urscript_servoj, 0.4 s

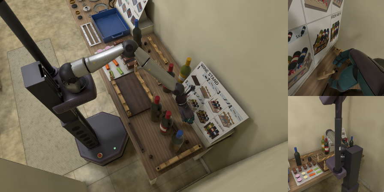R joints 8 79 -52 61 31 32 44, 598 -426 132, 0 0 -100, 13 -99 0, 42, tips 15 18 124, 24 75 125, 6 75 125, -10 41 66, -21 39 60. Torso joints 872. Base. Camera 165 -731 1255, 20 44 -87, 89 -45 -2
servoj([0.1405, 1.3779, -0.9010, 1.0686, 0.5434, 0.5638, 0.7714])
rq_move(144)
set_thumb([0.015, 0.018, 0.124])
set_index([0.024, 0.075, 0.125])
set_middle([0.006, 0.075, 0.125])
set_ring([-0.010, 0.041, 0.066])
set_little([-0.021, 0.039, 0.060])
set_torso([0.872])
set_base([0.000, 0.000, 0.0000])

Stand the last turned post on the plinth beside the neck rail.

servoj([0.1474, 1.3990, -0.8971, 1.0548, 0.5457, 0.5567, 0.7800])
rq_move(145)
set_base([0.000, 0.000, -0.0001])
